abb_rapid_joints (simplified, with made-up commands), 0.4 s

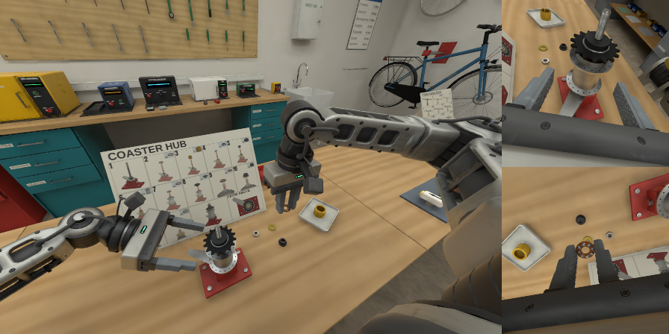R joints 90 67 -80 129 -84 97 -113, 333 -246 169, 0 0 -100, 8 100 0, 24. L joints 63 37 -79 96 -46 57 -80, 365 -26 121, -37 -85 -37, -92 40 0, 80. Torso joints 433. Base. Camera 119 -40 475, 74 -38 -56, -45 -89 0
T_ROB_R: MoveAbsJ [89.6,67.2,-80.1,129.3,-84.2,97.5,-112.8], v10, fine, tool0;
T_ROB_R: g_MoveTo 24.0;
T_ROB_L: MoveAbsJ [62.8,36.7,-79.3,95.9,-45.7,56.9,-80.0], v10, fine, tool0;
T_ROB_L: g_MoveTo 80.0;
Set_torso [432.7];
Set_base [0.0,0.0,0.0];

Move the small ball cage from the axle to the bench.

T_ROB_R: MoveAbsJ [78.5,77.2,-86.0,127.4,-96.7,85.9,-124.9], v300, fine, tool0;
T_ROB_R: g_MoveTo 14.3;
T_ROB_L: MoveAbsJ [63.1,31.0,-83.7,98.3,-49.3,48.4,-76.0], v150, fine, tool0;
Set_base [-0.2,0.0,0.0];
